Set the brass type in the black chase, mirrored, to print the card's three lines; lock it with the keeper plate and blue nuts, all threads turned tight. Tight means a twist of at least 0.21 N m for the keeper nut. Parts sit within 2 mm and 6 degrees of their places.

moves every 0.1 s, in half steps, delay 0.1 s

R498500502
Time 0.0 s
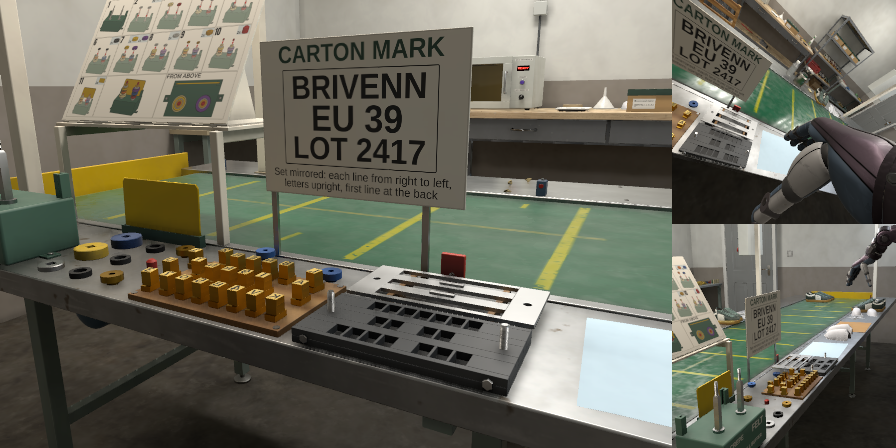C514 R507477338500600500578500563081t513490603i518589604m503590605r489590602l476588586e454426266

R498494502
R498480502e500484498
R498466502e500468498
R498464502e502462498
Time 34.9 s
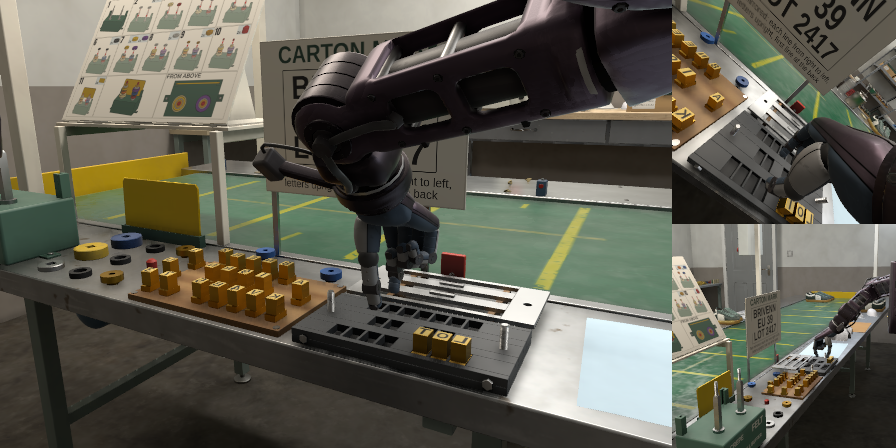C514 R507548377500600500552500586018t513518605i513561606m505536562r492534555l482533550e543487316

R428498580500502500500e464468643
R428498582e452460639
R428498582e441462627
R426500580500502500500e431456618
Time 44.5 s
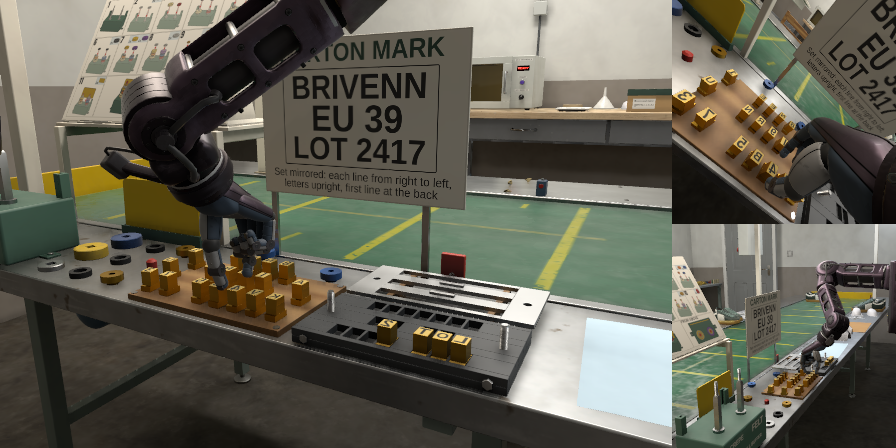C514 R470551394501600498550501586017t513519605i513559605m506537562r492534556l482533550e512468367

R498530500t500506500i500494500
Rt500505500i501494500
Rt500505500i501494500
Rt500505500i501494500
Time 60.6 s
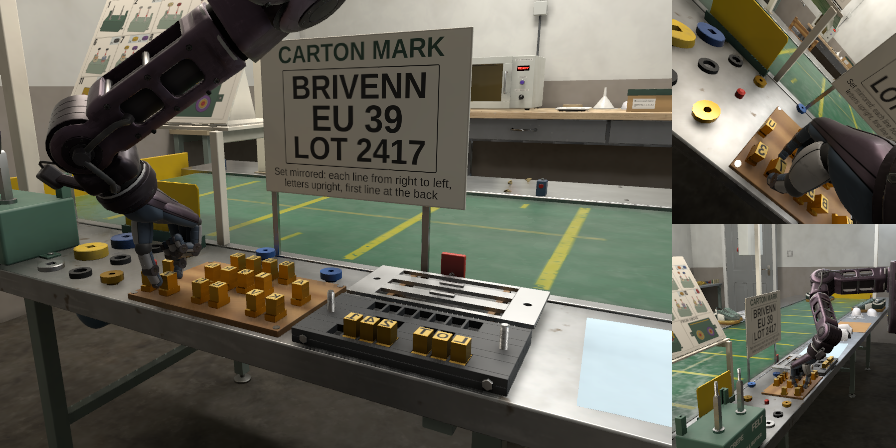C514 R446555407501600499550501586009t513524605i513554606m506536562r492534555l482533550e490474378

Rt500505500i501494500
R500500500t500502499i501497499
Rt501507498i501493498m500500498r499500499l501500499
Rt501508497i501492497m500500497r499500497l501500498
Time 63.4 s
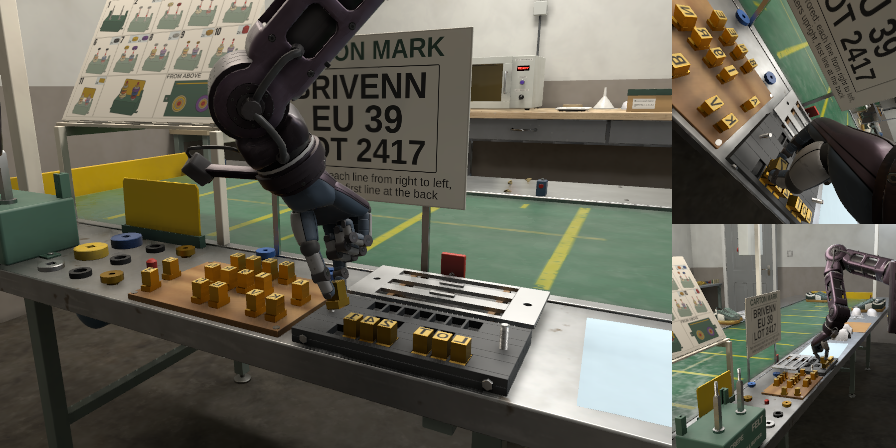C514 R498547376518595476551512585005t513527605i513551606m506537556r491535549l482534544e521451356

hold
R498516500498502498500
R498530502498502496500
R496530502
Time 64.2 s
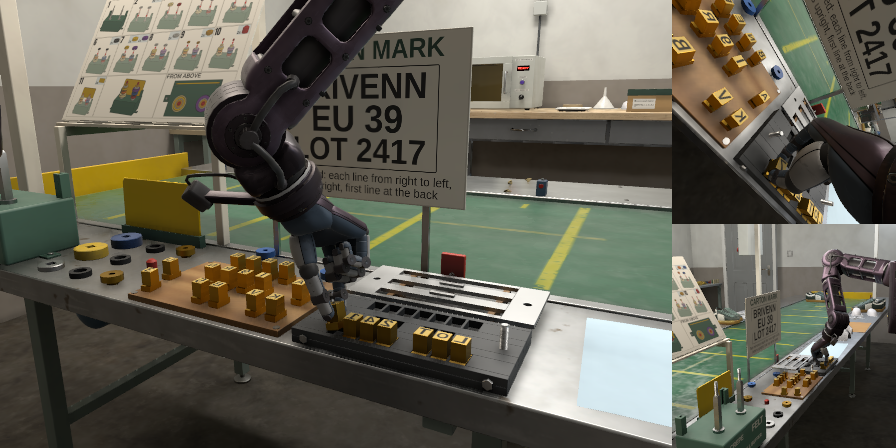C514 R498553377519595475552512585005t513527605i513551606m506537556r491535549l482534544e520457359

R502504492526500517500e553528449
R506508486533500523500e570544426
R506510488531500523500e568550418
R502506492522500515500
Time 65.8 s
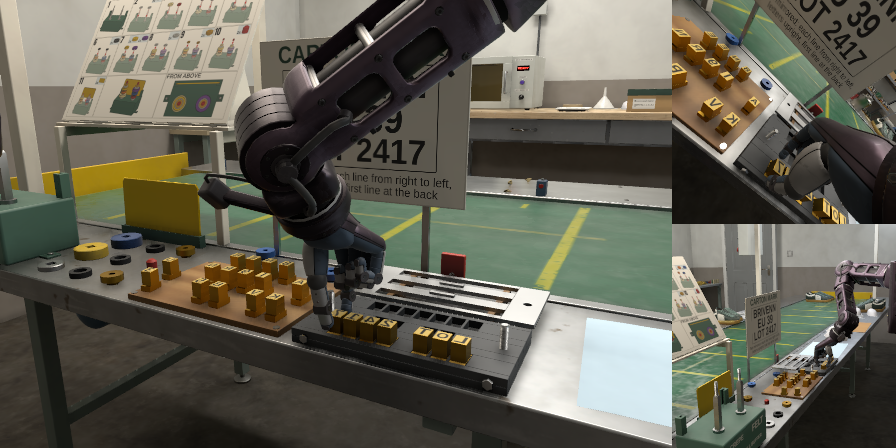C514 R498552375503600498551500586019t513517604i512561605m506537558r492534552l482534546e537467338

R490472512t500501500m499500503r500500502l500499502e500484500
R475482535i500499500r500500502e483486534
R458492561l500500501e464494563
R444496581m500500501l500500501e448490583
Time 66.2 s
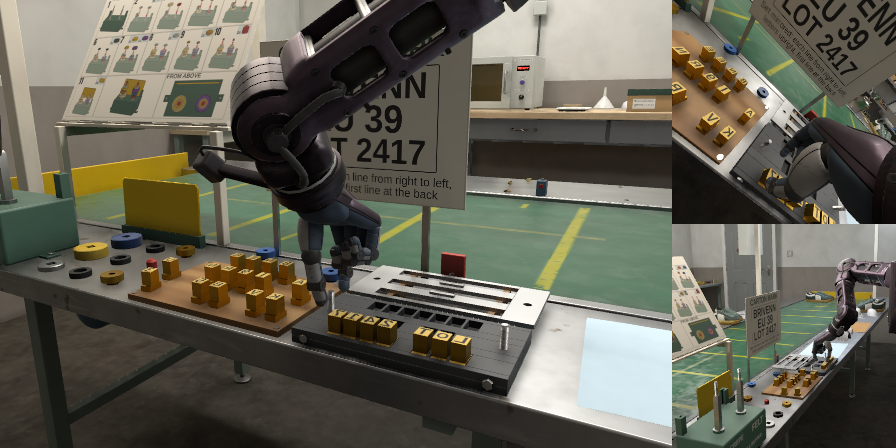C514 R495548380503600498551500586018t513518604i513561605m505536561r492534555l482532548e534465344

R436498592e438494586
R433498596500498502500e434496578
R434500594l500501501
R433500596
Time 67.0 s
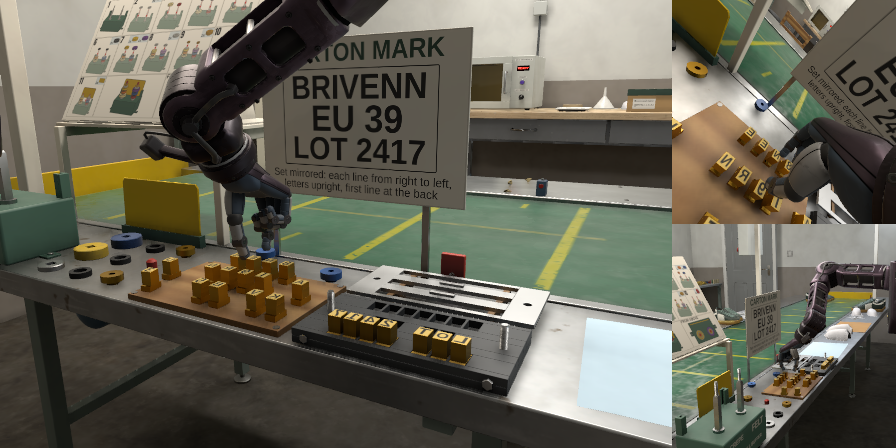C514 R470547418502600498550501586018t513518604i513561605m505536562r492534555l482533550e507469371

R469516543e463518521
R488510518502498500500
hold
R500498498
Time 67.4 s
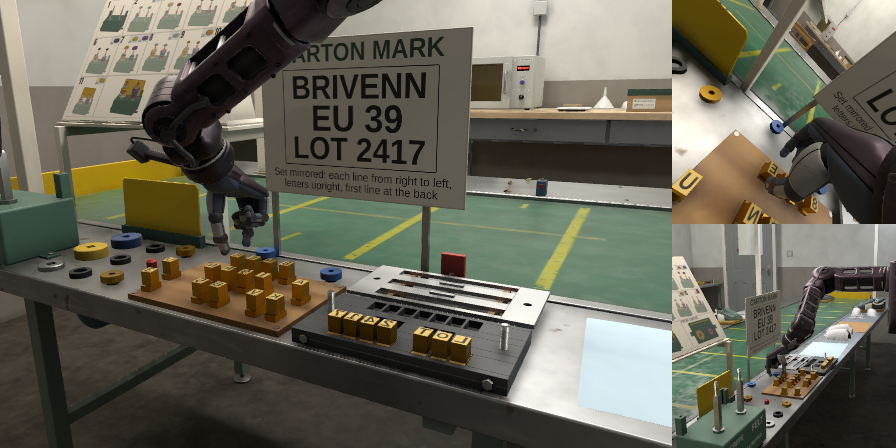C514 R464550426502600498550501587018t513518604i513561605m505536562r492534555l482533550e502471374

hold
R498502500t500504500i500495500
R500518500
R500534498t500504500
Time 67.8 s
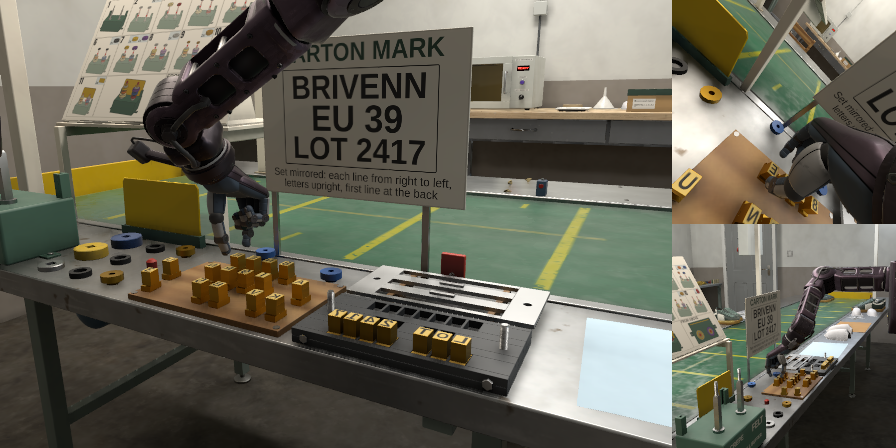C514 R465551426501600498550501587014t513521604i513558605m505536562r492534555l482533550e501472374

R498528498t500503500i500495500
Rt500503500i500495500
Rt499503500i500495500
Rt499503500i500495500
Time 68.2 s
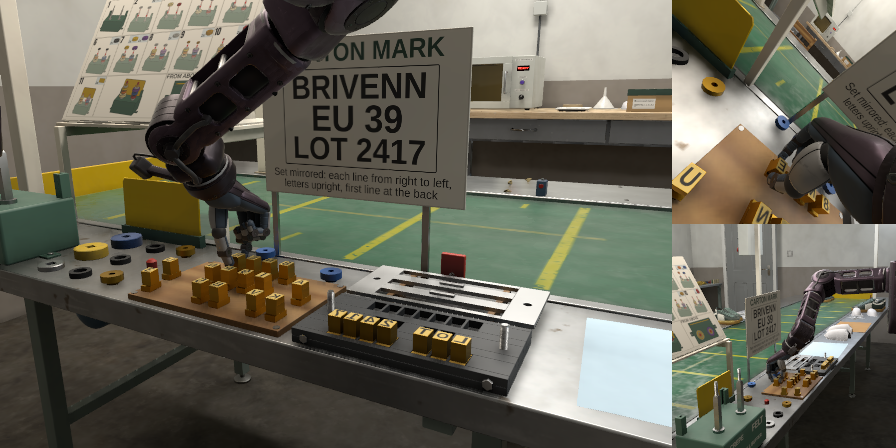C514 R465555426501600498550501587008t513524604i513552605m505536562r492534555l482533550e501475374

Rt500504500i501495500
Rt501500500i500498500
Rt501505499i501495498m500500499r500500499l501500499
Rt501506498i501493497m500500497r500500497l501500498
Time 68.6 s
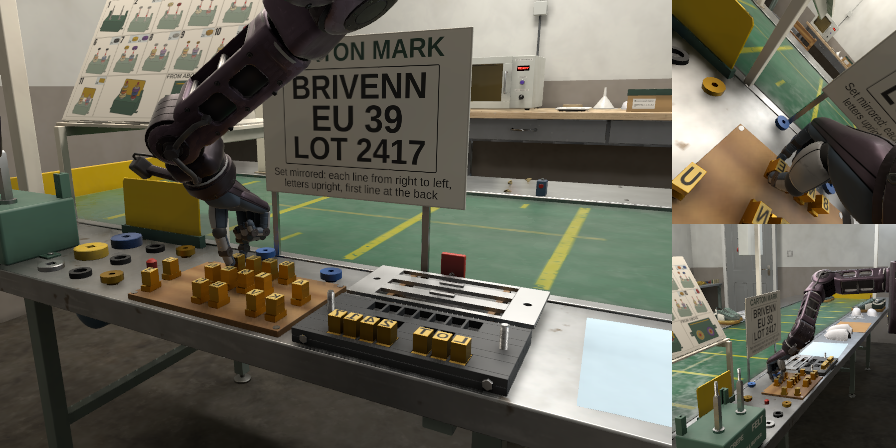C514 R465555426501600498550501587006t513524605i513550606m505536562r492534555l482533550e501475374

Rt500509498i501492498
Ri501493498m500500497l500500498
Rm500500497r500500498l500500498
Rt501507499r500500498
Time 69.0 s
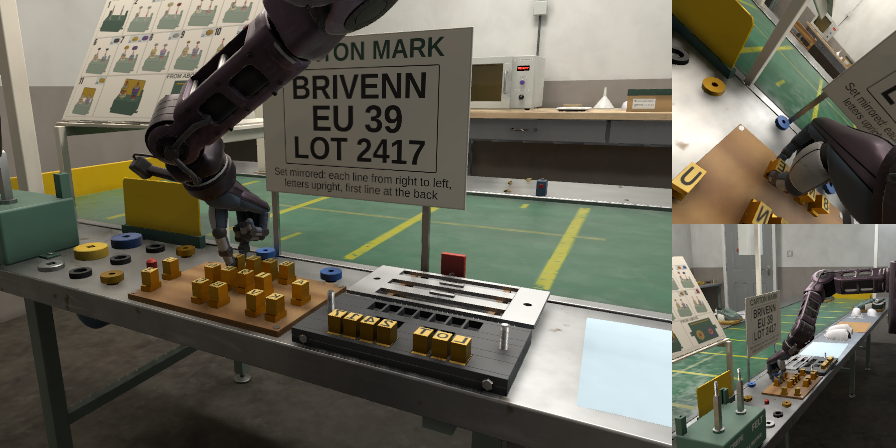C514 R465555426501600498550501587005t512525604i513550606m505537559r492534552l482533547e501475374

R500486500
R498472500t501507498m500500498r500501498l500501498
R498458500
R502452496
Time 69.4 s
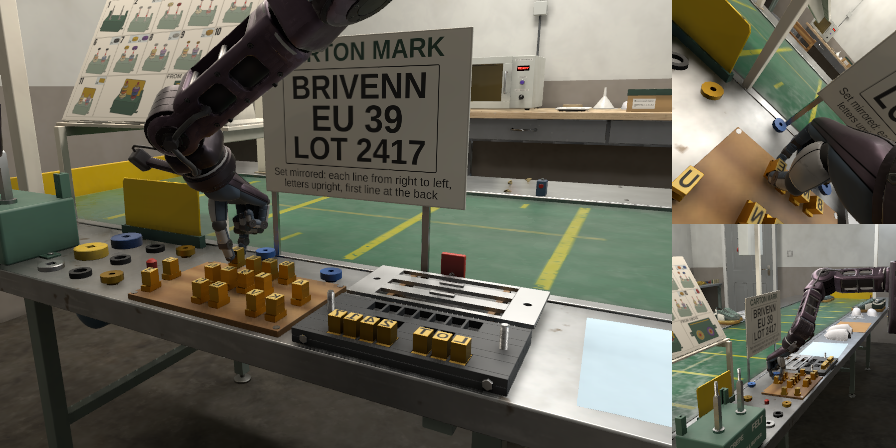C514 R465550426501600498550501587005t513525605i513549605m505537556r492534550l482534545e502472374

R519460480498502500500
R537474463496502498500m500501499r500501499
R557488445492500496500
R572496432490500494500
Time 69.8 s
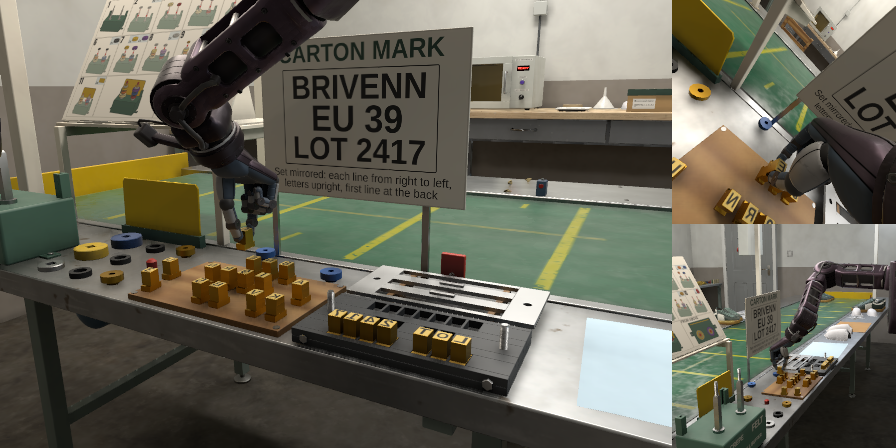C514 R470544421502600497550502586006t513525604i513549605m505537555r492535549l482534545e506467371

R580500426490500492500
R578500426490500492500
R576498428490500494500
R578498426490500494500
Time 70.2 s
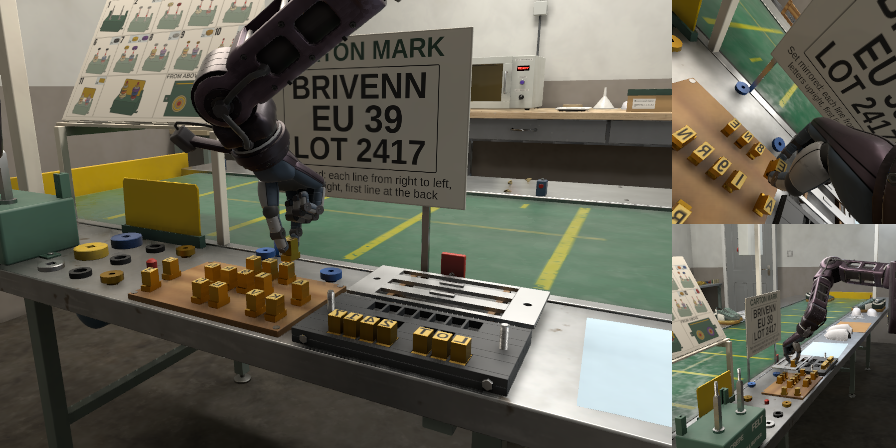C514 R488544404508599489550505586006t513525604i513549605m505538555r492535549l482534545e522462359

R578500426490500494500e554478435
R578500426488500492500e548476435
R578500428488500492500
R576500428490500492500
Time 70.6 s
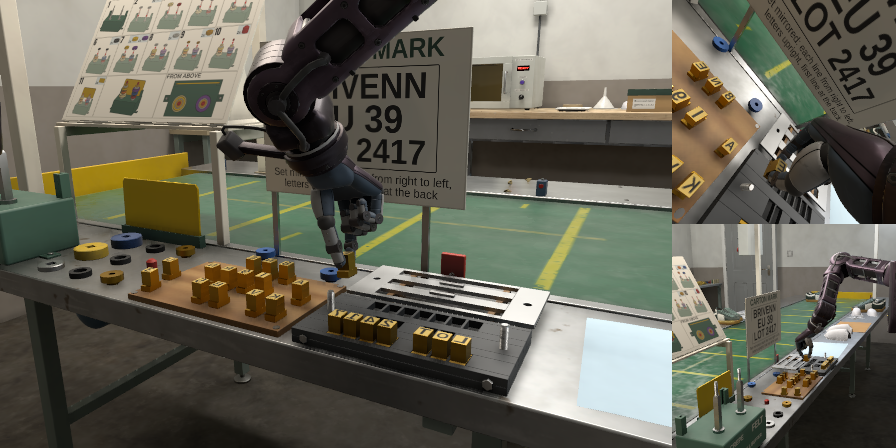C514 R505544389512598483550509586006t513525604i513549605m505538555r492535549l482534545e532458345

R576500426490500494500e548500407
R574500430490500494500e549518395
R562508442492500494500e538532407
R545514457494500494500e524536433
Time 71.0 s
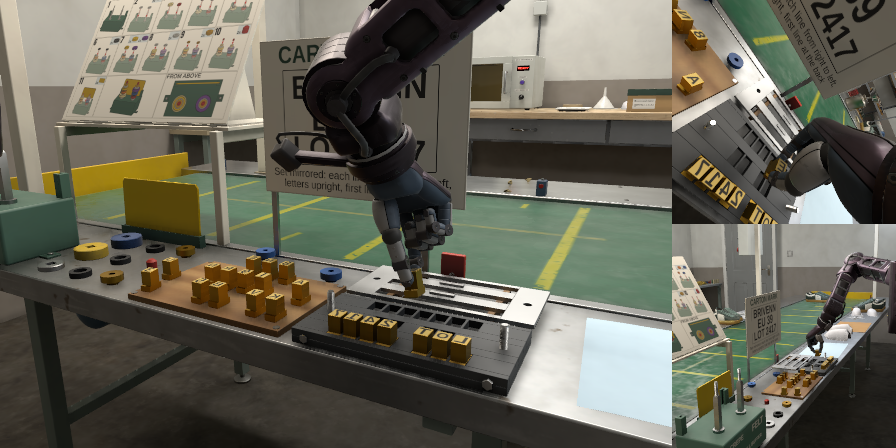C514 R520545375516596477551512585006t513525604i513549605m505538555r492535549l482534545e542461325

R523512479
hold
hold
hold
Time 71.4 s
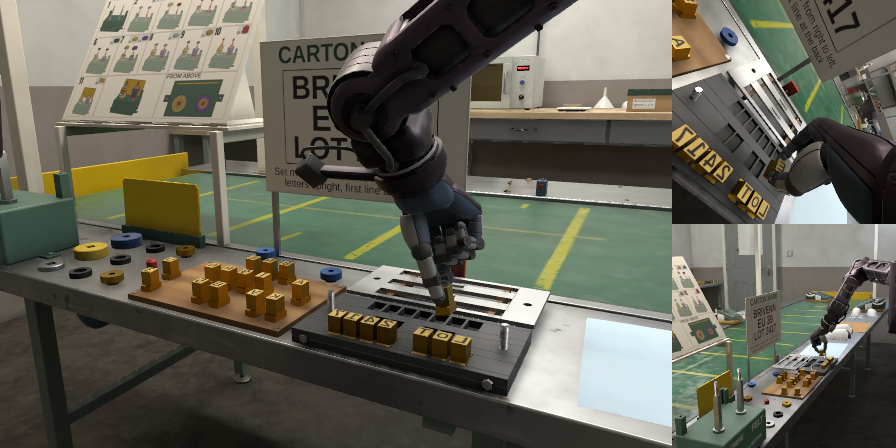C514 R524547372518595475551513585006t513525604i513549605m505538555r492535549l482534545e543464321

hold
R498516502498502498500
R498530502498504496500
R498532502498504496500
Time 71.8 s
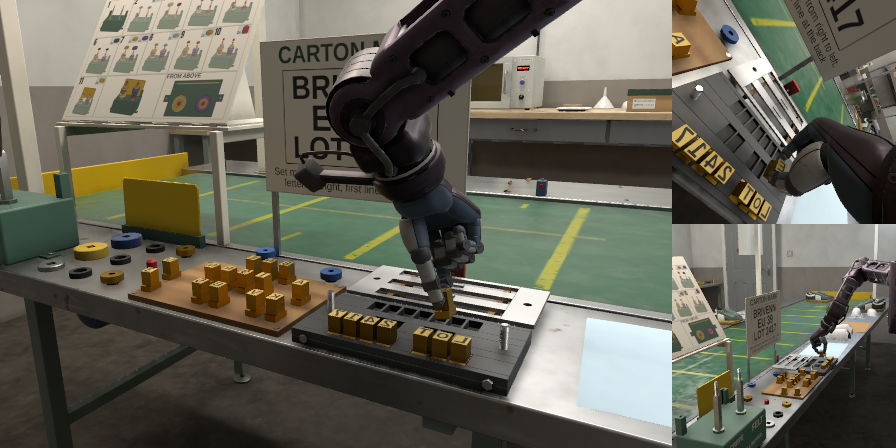C514 R524550372518595474552513584006t513525604i513549605m505538555r492535549l482534545e543466323

R498520502
R496508504
R496504506504500502500
R498504500514500508500e513522456
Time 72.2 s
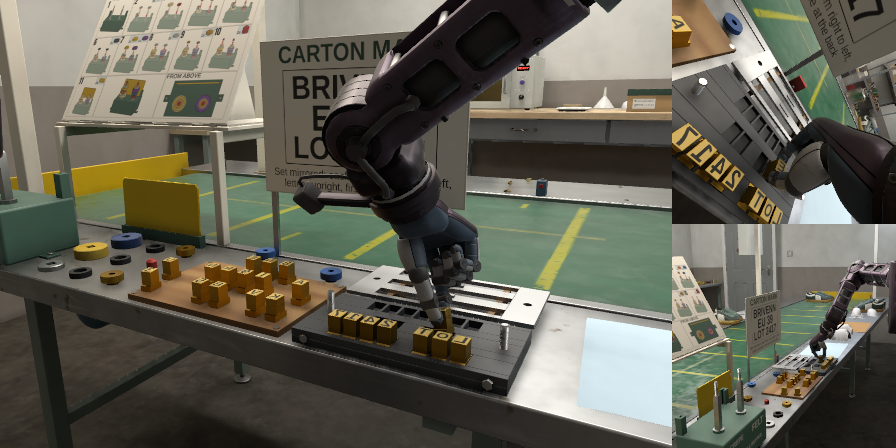C514 R523553373519595474553512584006t513525604i513549605m505538555r492535549l482534545e542468325

R504506490526500517500
R506508486531500523500e515550388
R506508488531500523500e509548390
R504504492522500515500t502508498i501494498e502530426
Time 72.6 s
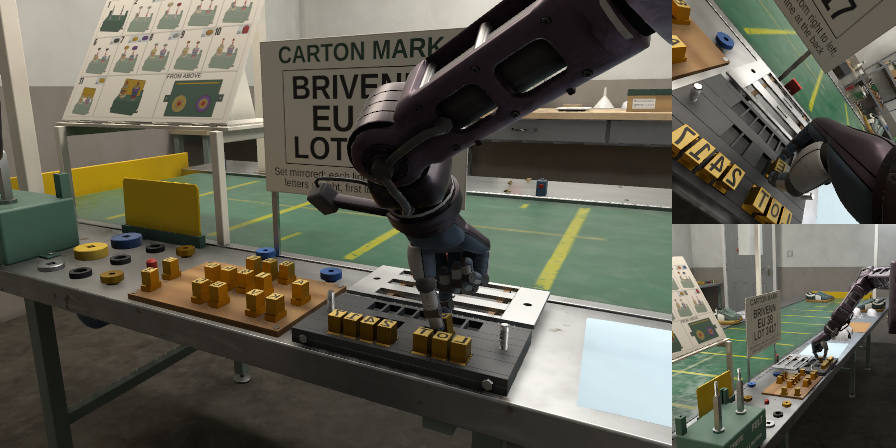C514 R524555371505600493552503585006t512525604i513549605m505538555r492535549l482534545e545476307

hold
hold
hold
hold
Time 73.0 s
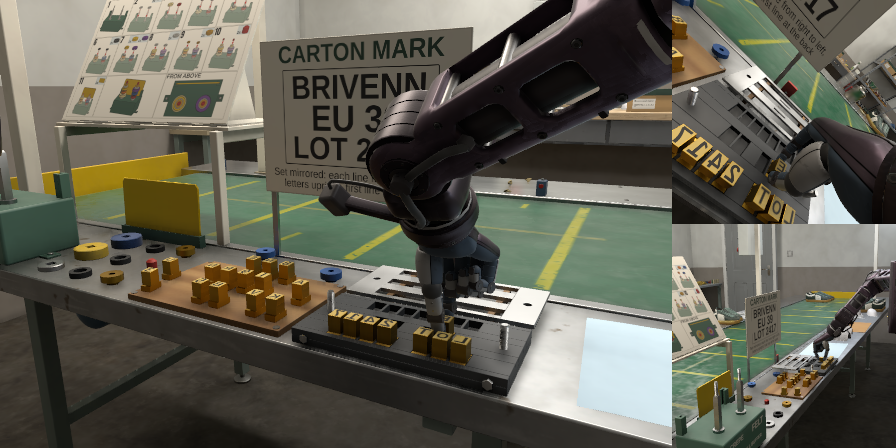C514 R524555371502600498552501585006t513525604i513549605m505538555r492535549l482534545e545478303

Rt500504499i500497499
R498498500t500499500i500499500e500504492
Rt500498500i500502500e498510492
R498496500t500496500i500504500
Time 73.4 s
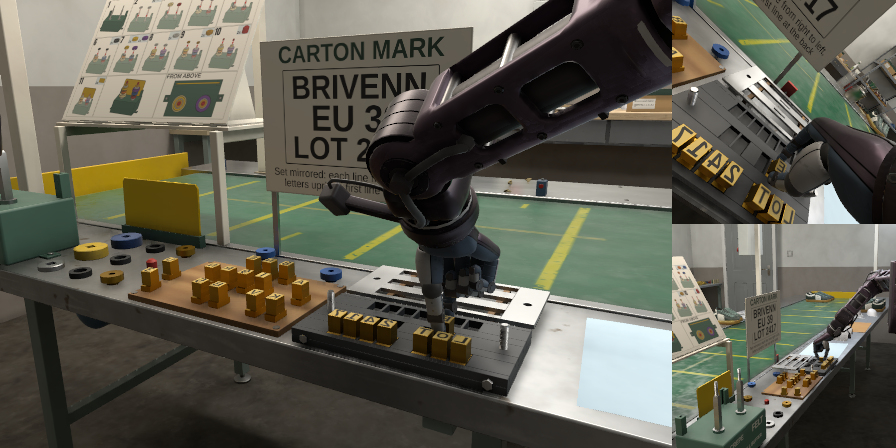C514 R524555371502600497552501585008t513523605i513550606m505538555r492535549l482534545e545479302

R498486500t500492500i499510500m500500502r500500501l500500501
R498476500t500494500i499510500m500501503r500499504l500500502
R498470500t500498500i500507500m500499505l500500503
R494468504i500502500r500499504
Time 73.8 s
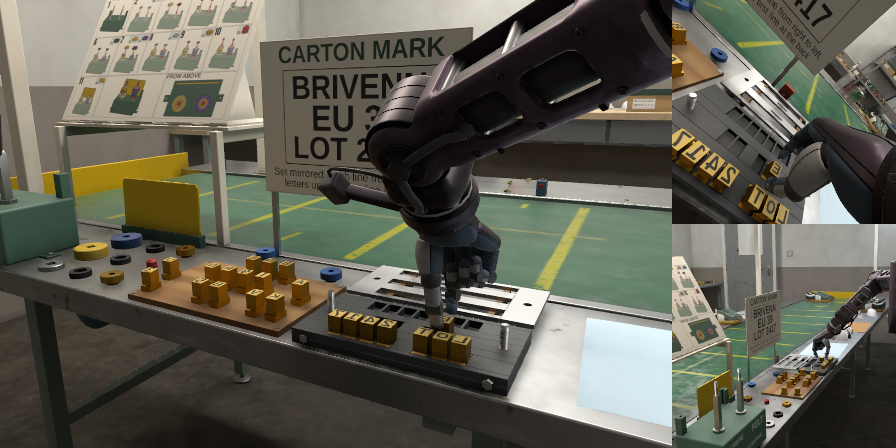C514 R524552371502600497552501585019t513517605i513559605m505538557r492535551l482534546e545478301

R476476515m500499503
R451488531500498500500m500500503r500500502l500500501
R425496546m500500502l500500501
R409498556500498500500r500500501e487506616
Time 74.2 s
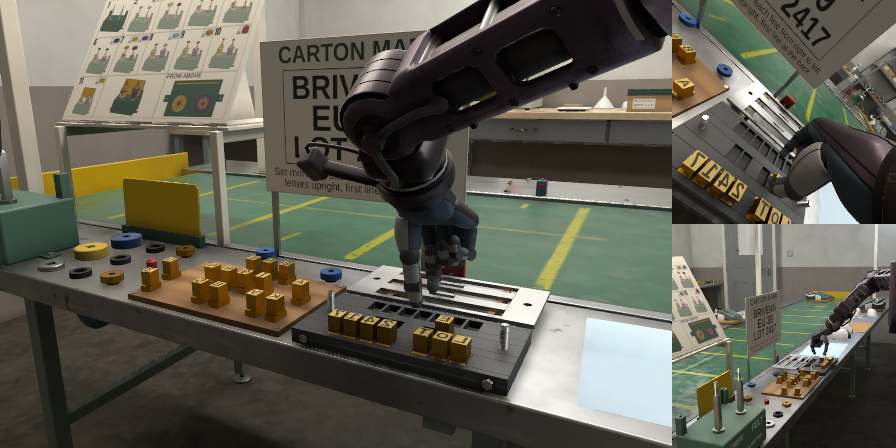C514 R518547375502600498551501586018t513518605i513560606m505537561r492534554l482534548e545477305

R400500559500498500500l501499502e475506629
R398498561500496500500e462492635
R398500561e448476639
R400500561500498500500e432460638
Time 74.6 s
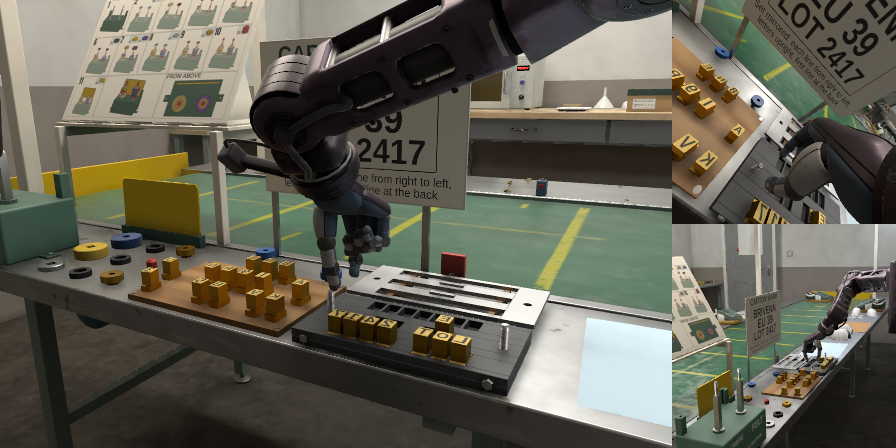C514 R496547389502600498550501587017t513518605i513560606m505537562r492534555l482533550e537476338

R400500559500498500500e419458630
R400498559500496500500e403456618
R400498559e401464599
R400498559502496502500e408490578
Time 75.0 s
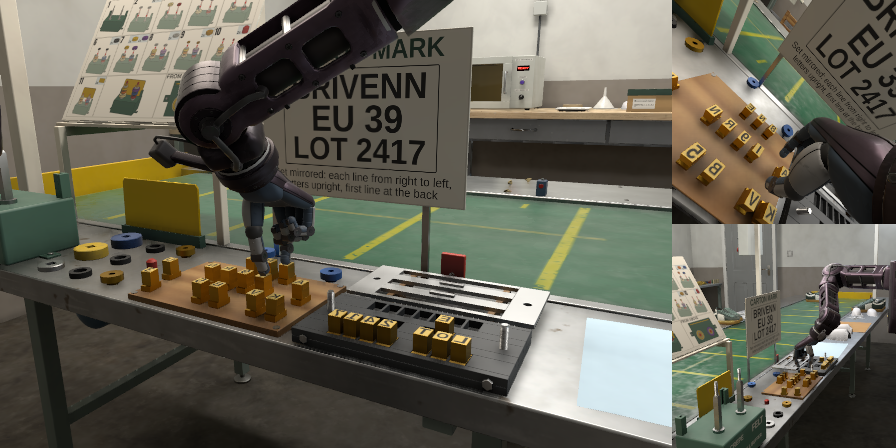C514 R476548401502600497548501588017t513518605i513560606m505537562r492534555l482533550e518468363

R398498559e408498566
R400500559e406502558
R398498561500496500500e415522548
R402500559e429554532
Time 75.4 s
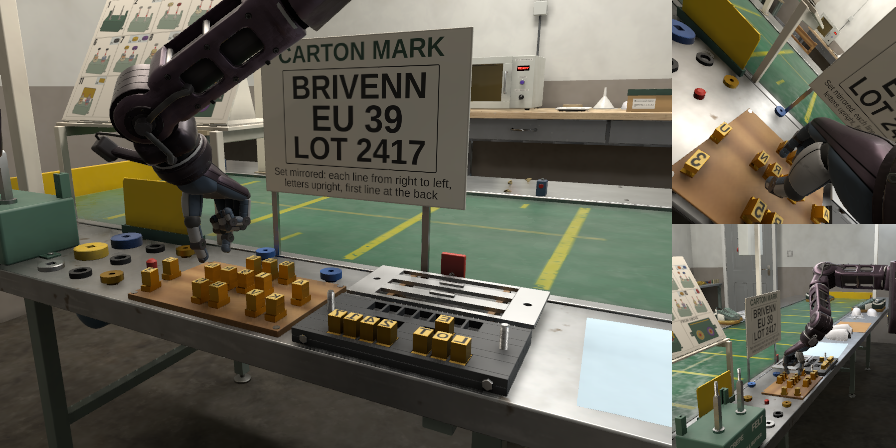C514 R455547414502600498546501589017t513518605i513560606m505537562r492534555l482533550e500469374

R421508548502498500500e447570519
R443518533e458562511
R472514517e480532503
R490506506502498500500e496510500
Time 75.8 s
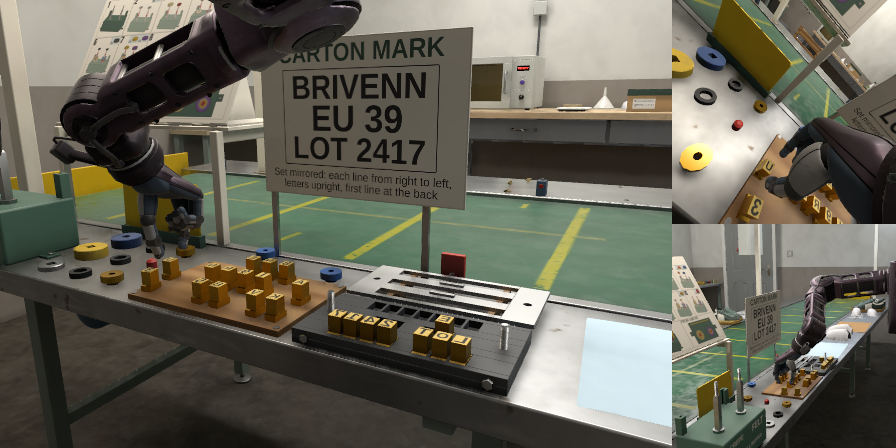C514 R443550421502600498546501589017t513518605i513560606m505537562r492534555l482533550e490480377

Re504504498
hold
hold
R498518500500502500500t500505500i500494500
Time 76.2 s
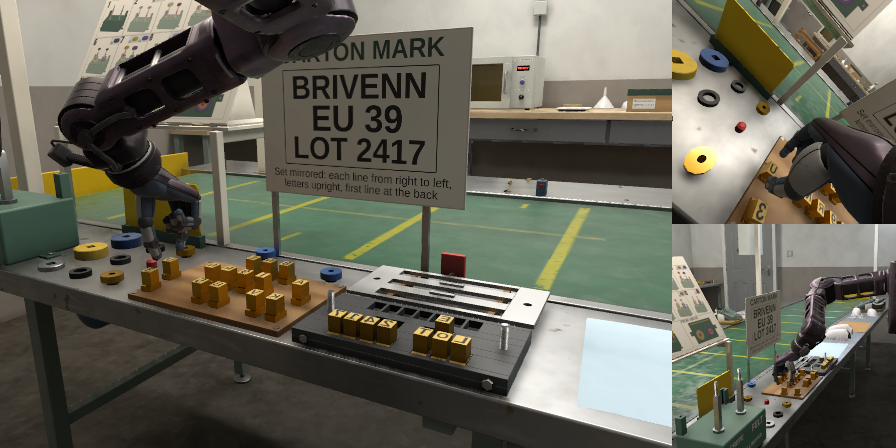C514 R443550422501600499545500589017t513518605i513560606m505537562r492534555l482533550e491481377

R498534500e496534496
R498528498t500505500i500494500
R500512498t499505500i500494500
Ri500494500
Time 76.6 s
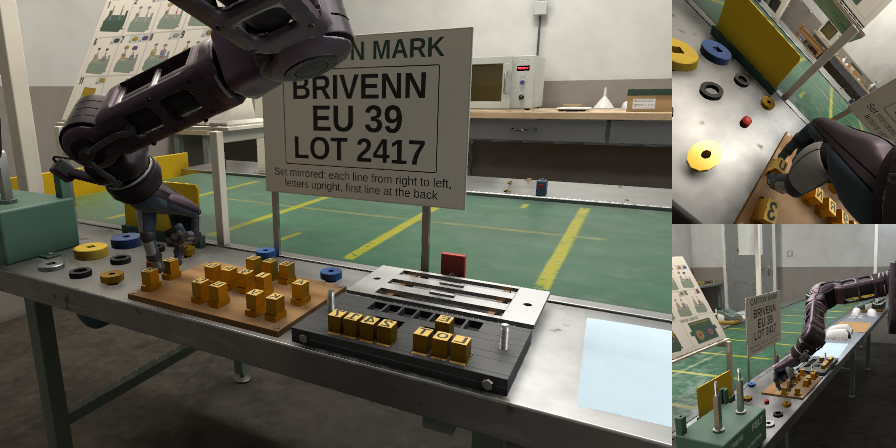C514 R443555422501600499546501589009t513524605i513554606m505537562r492534555l482533550e490485377

Rt500504500i501494500
Rt500501499i500497499
Rt501506498i501494498m500500499r500500499l500500499
Rt501508498i501492497m500500497r500500497l500500498
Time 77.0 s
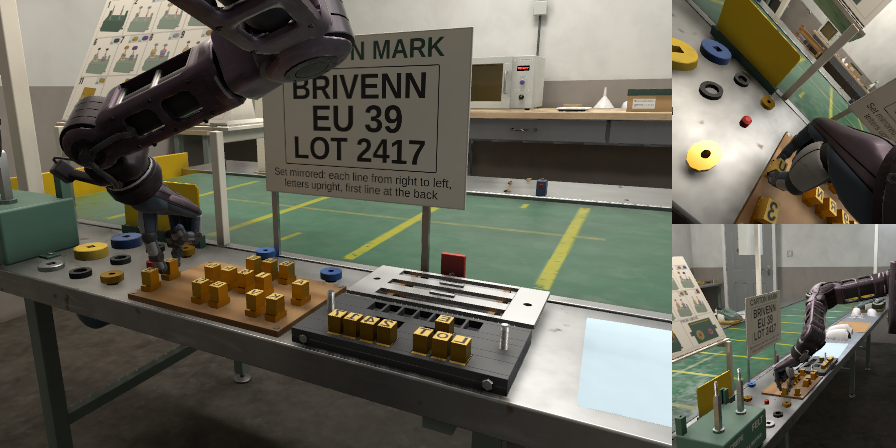C514 R443555422501600499546501589006t512525604i513550606m505537562r492534555l482533550e490486377

hold
Rm500500497l500500498
R500496498m500500497r500500498l500500498
R500486498r500500498
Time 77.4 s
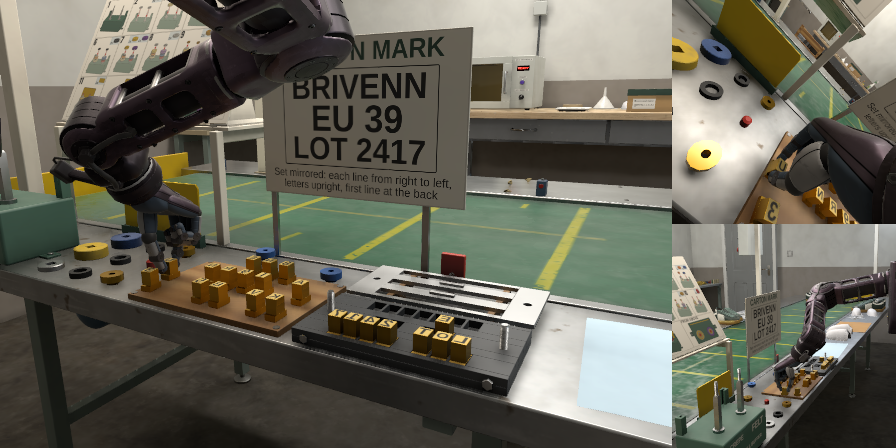C514 R443555421501600499546501589005t512526605i513550605m505537559r492534552l482533548e490486377

R498472500e502470504
R498458500m500500498r500501498l500501498e502452506
R502452496e506446504
R520460485498500498500e522454497
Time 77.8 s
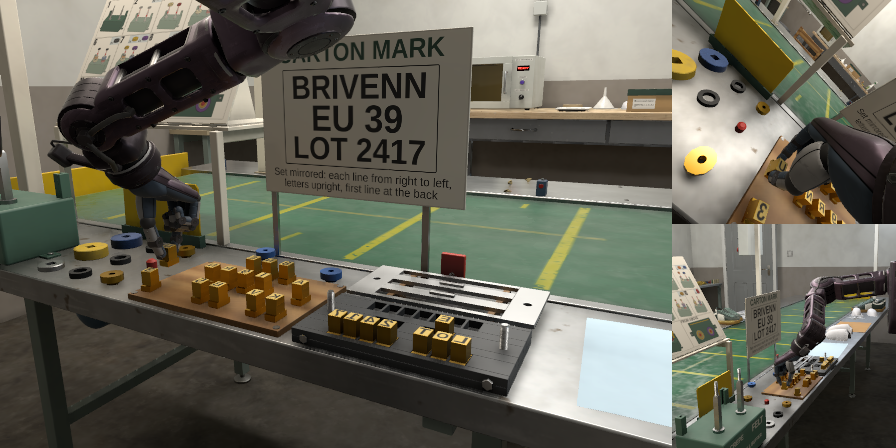C514 R443548421501600499546500589005t512526605i513550605m505537556r492535550l482534545e491478378

R543474473496502498500e538462489
R567490458494502496500
R583496448492502494500e551436477
R589498444490502494500e545426475
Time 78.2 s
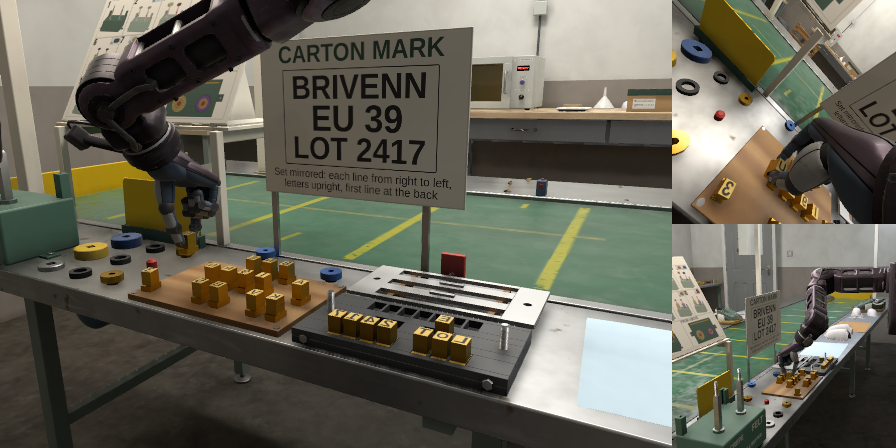C514 R455544414504600495546502589005t512526605i513550605m505537556r492535550l482534545e500469374

R592498442490502494500e553446467
R590500442490502494500e563472460
R592500442490502494500
R592500442490502494500
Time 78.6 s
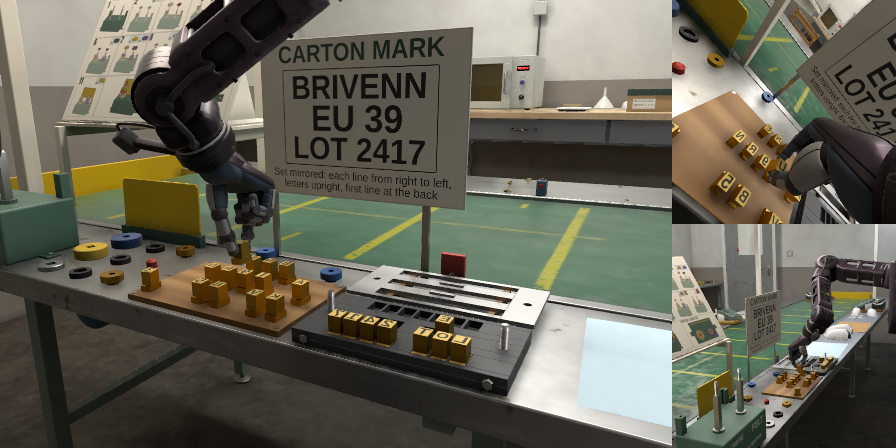C514 R475544402508599489548506588005t512526605i513550605m505537556r492535550l482534545e512460366

R590500442492502494500
R587498444492502494500
R587500444492500494500
R589500444490500492500
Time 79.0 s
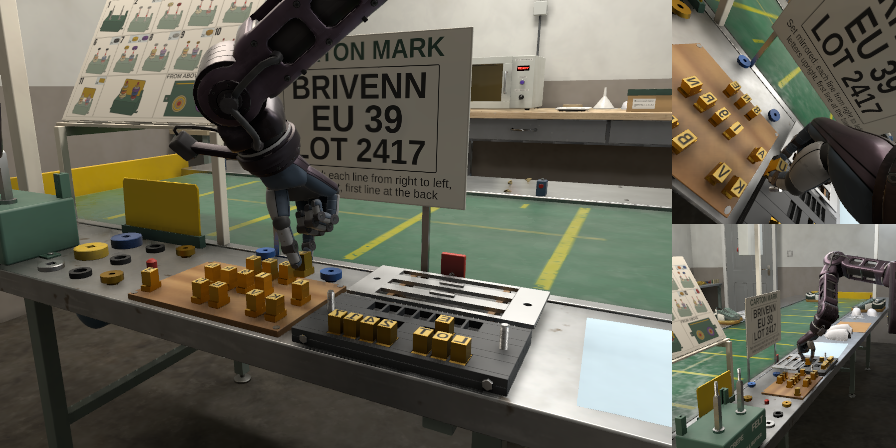C514 R494544390511598484549509587005t512526605i513550605m505537556r492535550l482534545e526457353

R589500444490502492500
R587498444492502494500
R583500446492502494500e550504411
R571508454494502494500e544524417
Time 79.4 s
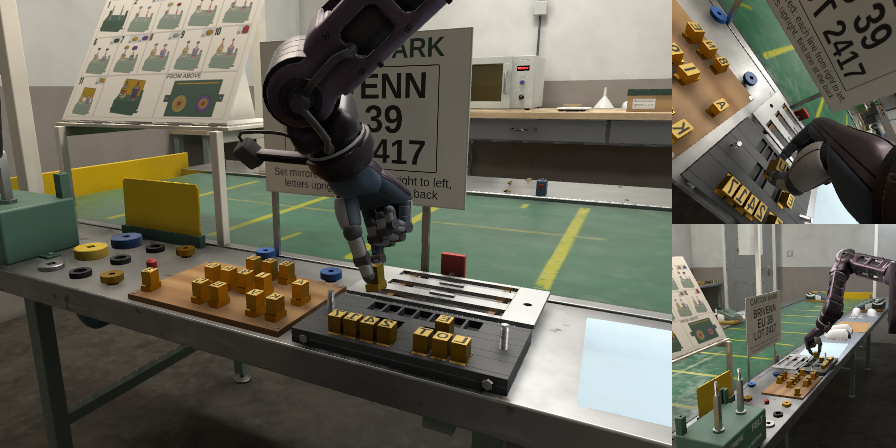C514 R512544378515596478550512586005t512526605i513550605m505537556r492535550l482534545e536456337

R551516467494502496500e530532441
R526512483e515522466
R508504496498500498500
hold
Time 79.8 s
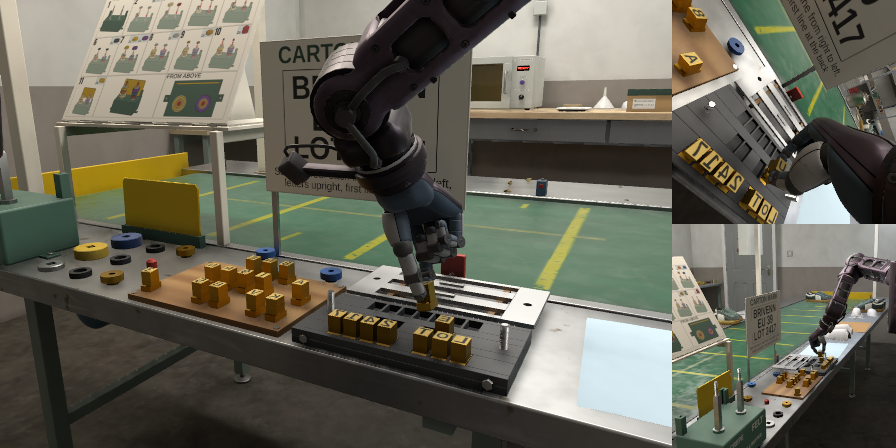C514 R520547374517595475551513585005t512526605i513550605m505537556r492535550l482534545e540460328

hold
hold
R498516500500502496500
R496530502498502494500
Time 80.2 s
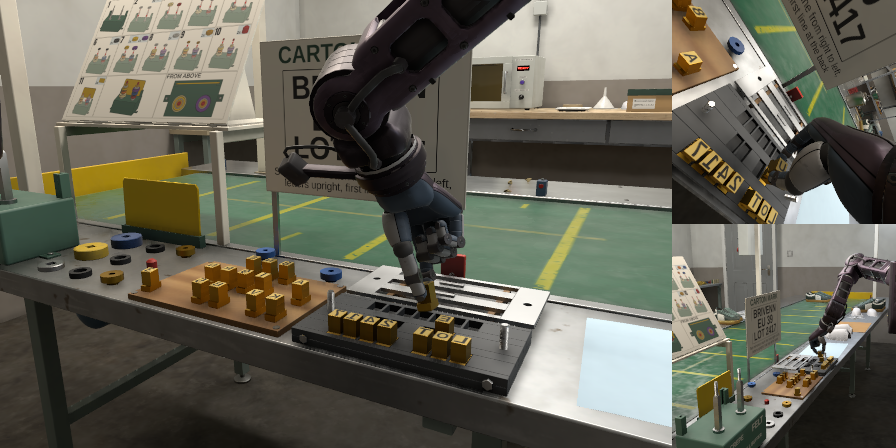C514 R520548374518595475552513585005t512526605i513550605m505537556r492535550l482534545e540461329

R496530502
R498520502
R498508502
R498502506502500502500
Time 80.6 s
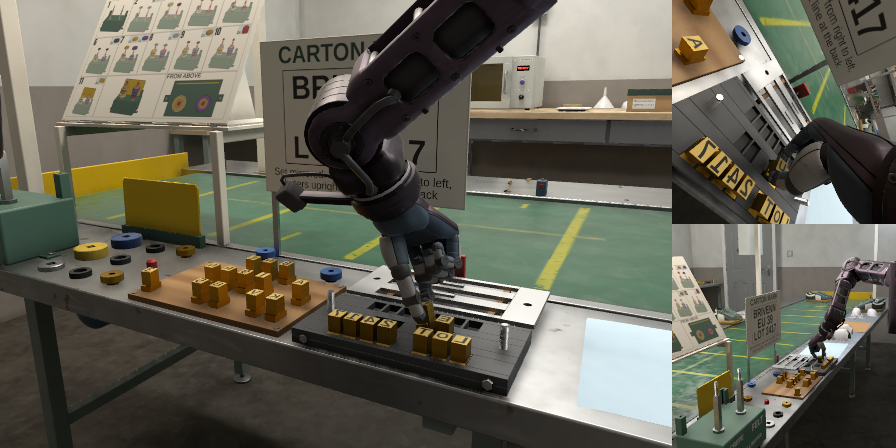C514 R520553374519595474552513584005t512526605i513550605m505537556r492535550l482534545e539465332

R498502500514500510500e517522456
R502506492526500519500e530544411
R506508486531500521500t502508498i501494498m500500499r499501499
R506510486531500521500
